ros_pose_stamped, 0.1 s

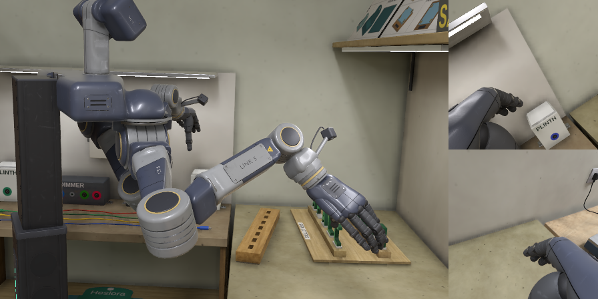R 442 -509 1107, 47 11 -87, 22 -98 0, 96, tips 15 -12 123, 21 106 124, 4 106 125, -13 107 122, -28 104 102. L 387 228 1182, 34 20 -92, -53 -77 -36, 96, tips 15 12 123, 21 -106 124, 4 -106 125, -13 -107 122, -28 -104 102. Base. Camera -255 -1290 1462, 44 88 -19, 90 -44 3
right_pose: {position: {x: 0.4421, y: -0.5095, z: 1.1071}, orientation: {x: -0.962, y: -0.107, z: -0.249, w: 0.029}}
right_gripper: {position: 0.0960}
right_thumb: {thumb_x: 0.0150, thumb_y: -0.0120, thumb_z: 0.1231}
right_index: {index_x: 0.0211, index_y: 0.1057, index_z: 0.1242}
right_middle: {middle_x: 0.0040, middle_y: 0.1063, middle_z: 0.1253}
right_ring: {ring_x: -0.0125, ring_y: 0.1067, ring_z: 0.1216}
right_little: {little_x: -0.0281, little_y: 0.1044, little_z: 0.1022}
left_pose: {position: {x: 0.3869, y: 0.2278, z: 1.1819}, orientation: {x: -0.932, y: 0.304, z: -0.133, w: 0.149}}
left_gripper: {position: 0.0960}
left_thumb: {thumb_x: 0.0150, thumb_y: 0.0120, thumb_z: 0.1231}
left_index: {index_x: 0.0211, index_y: -0.1056, index_z: 0.1242}
left_middle: {middle_x: 0.0040, middle_y: -0.1062, middle_z: 0.1253}
left_ring: {ring_x: -0.0126, ring_y: -0.1069, ring_z: 0.1215}
left_little: {little_x: -0.0281, little_y: -0.1044, little_z: 0.1022}
base: {forward: 0.0000, left: 0.0000, turn_left: 0.000}

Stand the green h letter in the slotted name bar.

right_pose: {position: {x: 0.4423, y: -0.5093, z: 1.1072}, orientation: {x: -0.962, y: -0.107, z: -0.248, w: 0.029}}
left_pose: {position: {x: 0.3873, y: 0.2282, z: 1.1818}, orientation: {x: -0.932, y: 0.304, z: -0.133, w: 0.149}}
base: {forward: 0.0069, left: -0.0076, turn_left: 0.118}
